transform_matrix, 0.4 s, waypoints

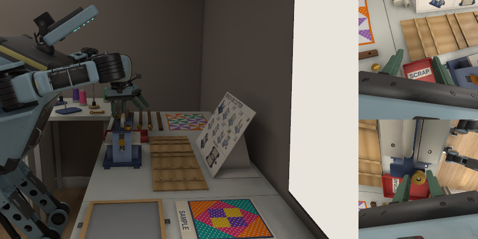R 395 64 172, -1 0 -100, -93 -37 0, 34. L 511 242 169, 63 -31 -71, -44 -90 -1, 61. Base. Camera 491 -1409 554, 12 96 -26, 99 -12 2
right matrix: 0.374 -0.927 -0.005 0.395 -0.927 -0.374 0.005 0.064 -0.006 0.003 -1.000 0.172; gripper: 0.034
left matrix: 0.635 -0.440 0.635 0.511 -0.315 -0.898 -0.307 0.242 0.705 -0.005 -0.709 0.169; gripper: 0.061
base: 0.000 0.000 0.000

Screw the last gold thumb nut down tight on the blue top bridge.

right matrix: 0.907 -0.422 -0.002 0.395 -0.422 -0.907 -0.001 0.064 -0.002 0.002 -1.000 0.172; gripper: 0.041
left matrix: 0.635 -0.440 0.635 0.512 -0.315 -0.898 -0.307 0.242 0.705 -0.005 -0.709 0.169
